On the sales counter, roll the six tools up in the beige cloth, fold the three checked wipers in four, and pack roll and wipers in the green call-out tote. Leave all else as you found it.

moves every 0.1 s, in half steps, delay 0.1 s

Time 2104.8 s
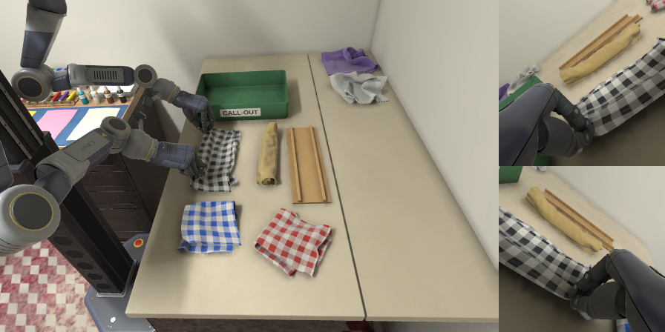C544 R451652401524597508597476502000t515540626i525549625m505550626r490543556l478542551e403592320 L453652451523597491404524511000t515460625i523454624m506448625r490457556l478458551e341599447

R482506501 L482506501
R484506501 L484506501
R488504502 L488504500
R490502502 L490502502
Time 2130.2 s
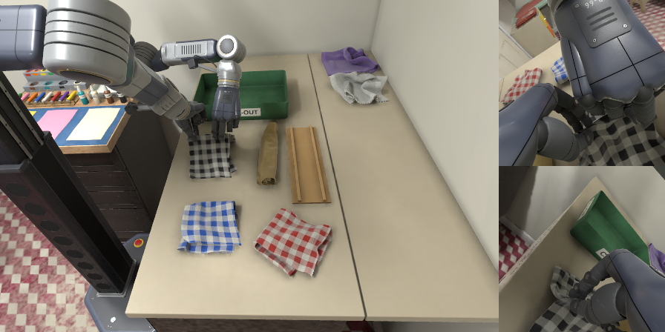C544 R450638428514599501504498600000t515536626i524549625m509552627r489543556l478542551e447535344 L469638427484599500504501600000t518459623i524444625m506444623r490457556l478458551e410603476

R498480500 L500480500
R498480500 L498480500498500500500
R498480500 L498478500
R498480502 L500478502
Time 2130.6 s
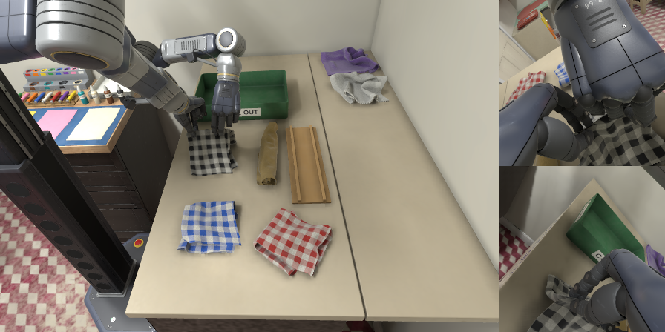C544 R450635428514599501504498600000t515536626i524549625m509552627r489543556l478542551e447531345 L469635427484599499504502600000t518459623i524444625m506444623r490457556l478458551e411602476

R498480504 L500480504500502498500
R498480504 L500482504
R498482504 L500480506500500500500
R500482506500502500500 L502480506
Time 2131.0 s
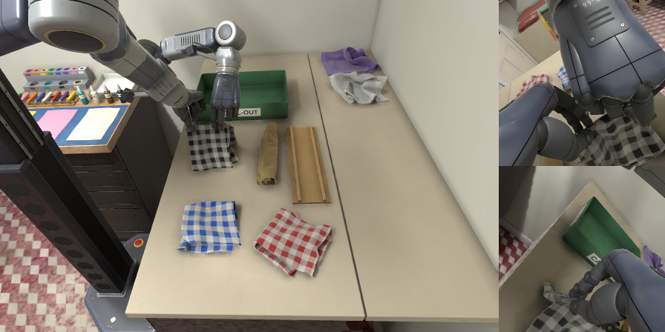C544 R450630429514599501504498600000t515536626i524549625m509552627r489543556l478542551e447526346 L470630428485599499505502600000t518459623i524444625m506444623r490457556l478458551e412602476

R500482508 L502482508
R500480508 L500482508
R498480506 L500480506
R498482506 L500480506
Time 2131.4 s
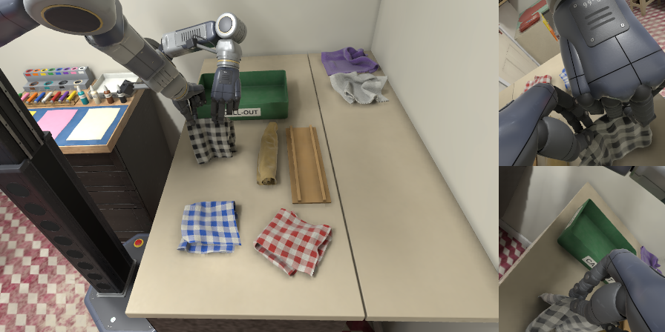C544 R451626431514599501505498600000t515536626i524549625m509552627r489543556l478542551e446521349 L470626430485599499504502600000t518459623i524444625m506444623r490457556l478458551e414601477

R500484506 L500482506
R498486504 L500486504
R498490502 L500490504
R498494502 L498494502
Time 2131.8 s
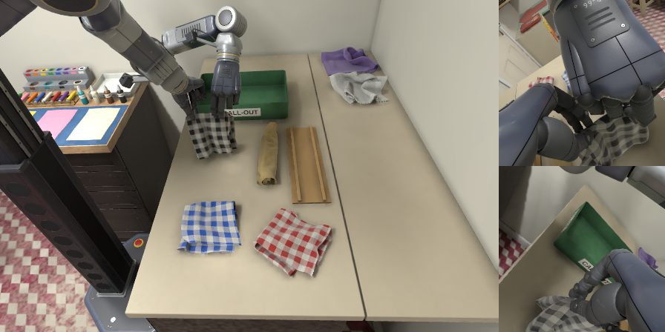C544 R451623432514599501505498600000t514536626i524549625m509552627r489543556l478542551e446516352 L471623431485599499505502600000t518459623i524444625m506444623r490457556l478458551e415600478

L498496500
hold
hold
hold
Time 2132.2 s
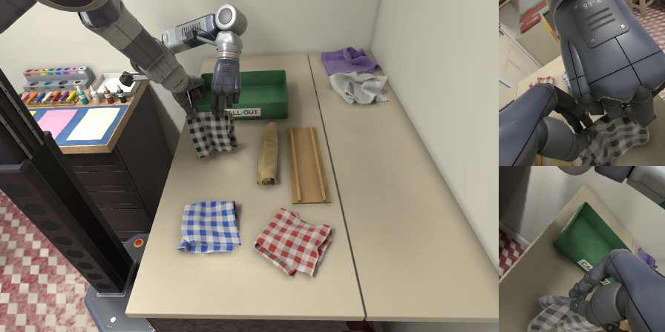C544 R452622432514599501505498600000t515536626i524549625m509552627r489543556l478542551e445515353 L471623431485599499505502600000t518459623i524444625m506444623r490457556l478458551e415600478

hold
hold
L498498498
hold
